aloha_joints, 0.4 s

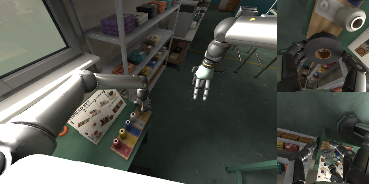R joints 120 32 -123 86 -74 25 -40, 607 -250 1221, 3 0 -100, -100 0 -3, 34, tips 0 -27 145, 23 103 129, 0 25 147, -23 102 130. L joints 77 14 -104 76 -64 -20 62, 599 54 952, 23 1 -97, -2 100 1, 98, tips 0 60 145, 23 -51 146, 0 -56 147, -23 -50 147. Torso joints 923. Base. Camera 135 11 1647, 65 11 -75, 16 -99 0
[1.352, 0.240, -1.819, 1.319, -1.122, -0.348, 1.081, 0.78, 0.000, 0.060, 0.145, 0.023, -0.051, 0.146, 0.000, -0.056, 0.147, -0.023, -0.050, 0.147, 2.091, 0.556, -2.151, 1.499, -1.298, 0.428, -0.690, 0.27, 0.000, -0.027, 0.145, 0.023, 0.103, 0.129, 0.000, 0.025, 0.147, -0.023, 0.102, 0.130, 0.923, 0.000, 0.000, 0.000]

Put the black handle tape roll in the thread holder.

[1.293, 0.211, -1.835, 1.237, -1.057, -0.367, 1.023, 0.66, 0.000, 0.040, 0.146, 0.023, -0.037, 0.146, 0.000, -0.049, 0.148, -0.023, -0.039, 0.146, 2.090, 0.557, -2.151, 1.500, -1.296, 0.426, -0.690, 0.27, 0.000, -0.027, 0.145, 0.023, 0.103, 0.128, 0.000, 0.025, 0.147, -0.023, 0.103, 0.129, 0.924, 0.000, 0.000, 0.000]
